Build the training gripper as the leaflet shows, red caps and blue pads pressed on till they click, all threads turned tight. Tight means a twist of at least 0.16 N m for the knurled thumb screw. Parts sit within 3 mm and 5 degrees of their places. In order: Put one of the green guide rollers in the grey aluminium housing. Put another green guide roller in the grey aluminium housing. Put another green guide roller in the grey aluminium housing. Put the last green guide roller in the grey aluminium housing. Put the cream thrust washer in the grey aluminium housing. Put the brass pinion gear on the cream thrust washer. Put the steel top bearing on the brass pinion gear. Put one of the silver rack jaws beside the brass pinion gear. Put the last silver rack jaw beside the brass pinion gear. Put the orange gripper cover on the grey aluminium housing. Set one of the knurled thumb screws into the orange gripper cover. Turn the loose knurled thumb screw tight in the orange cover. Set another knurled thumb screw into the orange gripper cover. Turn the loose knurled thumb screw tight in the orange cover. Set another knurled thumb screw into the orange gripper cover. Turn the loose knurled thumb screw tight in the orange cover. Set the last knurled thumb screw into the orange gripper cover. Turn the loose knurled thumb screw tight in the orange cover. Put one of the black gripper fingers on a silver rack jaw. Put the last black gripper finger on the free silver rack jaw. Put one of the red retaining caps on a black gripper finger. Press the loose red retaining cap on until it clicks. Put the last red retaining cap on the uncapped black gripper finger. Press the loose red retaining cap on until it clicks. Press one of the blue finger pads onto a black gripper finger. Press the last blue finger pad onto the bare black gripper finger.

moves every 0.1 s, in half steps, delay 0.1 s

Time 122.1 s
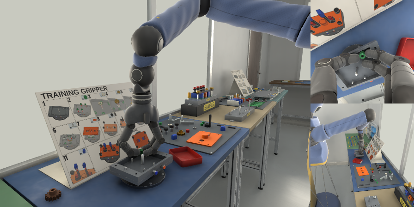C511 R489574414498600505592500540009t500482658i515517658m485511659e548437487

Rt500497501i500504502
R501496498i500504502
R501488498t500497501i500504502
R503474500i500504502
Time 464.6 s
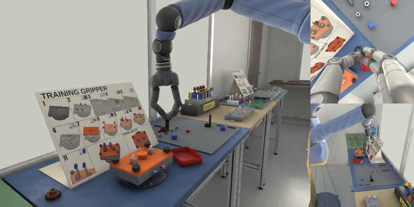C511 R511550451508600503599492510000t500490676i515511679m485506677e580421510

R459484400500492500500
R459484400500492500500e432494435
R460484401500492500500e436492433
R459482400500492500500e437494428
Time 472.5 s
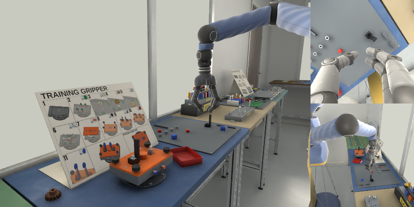C511 R568558518506600500599494508020t500478677i515521678m485520678e664439542

R533504546
R518504529
R507510511
R502510501
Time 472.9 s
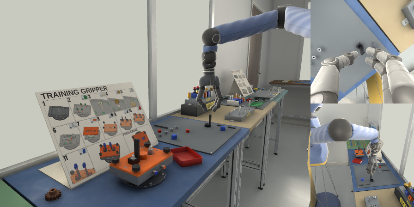C511 R574560527506600501600494507020t500478677i515521678m485520678e670441542

R501504498500502500500
R500500497
hold
hold
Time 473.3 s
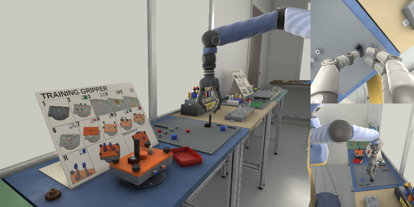C511 R574562527506600500600494506020t500478677i515521678m485520678e670442543

hold
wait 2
R505506494
R506514492500502500500
R505522494
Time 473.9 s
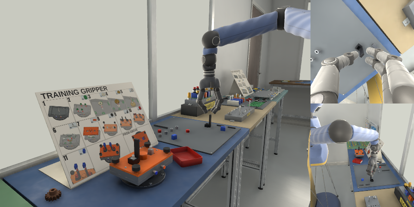C511 R574563527506600500600494506020t500478677i515521678m485520678e670443543

R501526496
R500522497
R500512497
R501504496
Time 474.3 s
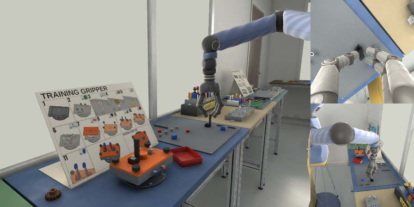C511 R574568526506600500600494505020t500478677i515521678m485520678e669445544

hold
hold
Rt500505500i500496500m500495500
Ri500495500m500494500
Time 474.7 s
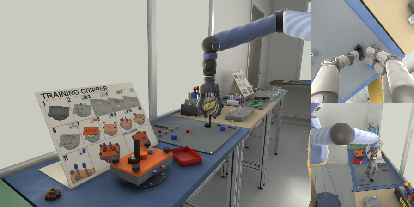C511 R574569526506600500600494505019t500478677i515520678m485520678e669446544

Rt500505500
Rt500505500i500495500m500494500
Rt500505500i500495500m500494500
Rt500505500i500495500m500494500
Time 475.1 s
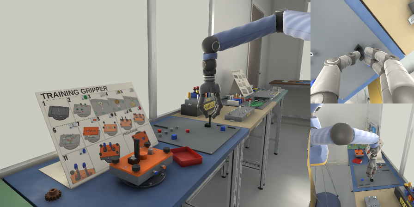C511 R574569526506600500600494505006t500485677i515514678m485512679e669446544

Rt500505500i500495500m500494499
Rt500501500i500495500m500498499
Rt500502499i500499500m500497499
Rt500504498i500499499m500495498
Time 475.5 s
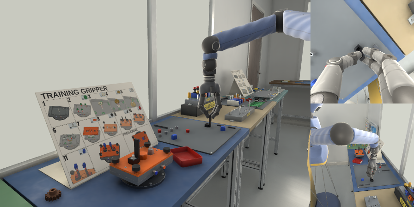C511 R574569526506600500600494505000t500487677i515509678m485510679e669446544

Rt500507497i500498498m500493497
hold
Ri500498499
hold
